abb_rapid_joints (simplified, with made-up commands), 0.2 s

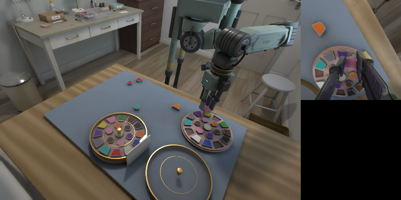R joints -94 105 76 124 69 92 100, 559 182 856, 0 -1 -100, -74 68 0, 24. Torso joints 551. Base. Camera 1068 176 1257, -68 -32 -66, -47 88 7
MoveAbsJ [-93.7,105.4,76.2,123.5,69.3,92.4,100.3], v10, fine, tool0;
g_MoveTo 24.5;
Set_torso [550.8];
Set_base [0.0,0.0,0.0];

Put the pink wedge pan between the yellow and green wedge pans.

MoveAbsJ [-96.8,107.2,79.2,120.8,69.5,90.0,87.9], v200, fine, tool0;
g_MoveTo 18.9;
Set_base [-0.1,0.2,0.0];
